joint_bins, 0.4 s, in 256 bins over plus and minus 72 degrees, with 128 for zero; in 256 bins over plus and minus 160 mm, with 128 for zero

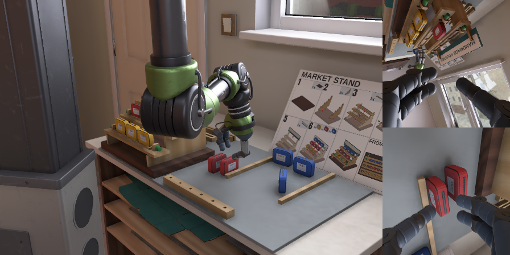R joints 10 -6 100 -14 -90 -59, 482 -270 951, 44 27 -86, 49 72 48, 26, tips 0 -22 145, 12 21 147, -12 21 147. L joints 33 26 68 88 -81 150, 628 305 1174, 11 -92 -38, 91 -6 41, 25, tips 0 22 146, 12 -20 147, -12 -20 147. Torso joints 825. Base. Camera -649 -429 1419, 92 22 -33, 23 -97 -3

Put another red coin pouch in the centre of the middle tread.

128 129 124 129 132 128 52 128 128 128 128 128 128 128 128 128 128 128 128 128 128 128 50 128 128 128 128 128 128 128 128 128 128 128 128 128
